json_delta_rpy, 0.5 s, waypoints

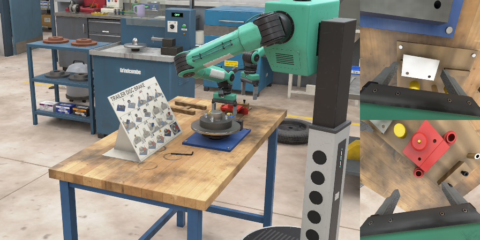R 424 -218 105, 0 0 -100, 91 -41 0, 98. L 450 -19 31, 0 0 -100, 98 18 0, 102. Base. Camera -921 2082 806, 59 -75 -30, -78 -62 0

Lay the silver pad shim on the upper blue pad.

{"right": {"position": {"x": 0.0, "y": 0.1, "z": 0.0}, "rotation": {"roll": 0.0, "pitch": -0.1, "yaw": 0.0}}, "left": {"position": {"x": -0.4, "y": -0.6, "z": -7.8}, "rotation": {"roll": -0.2, "pitch": 0.3, "yaw": 0.0}, "grip": 0.56}}
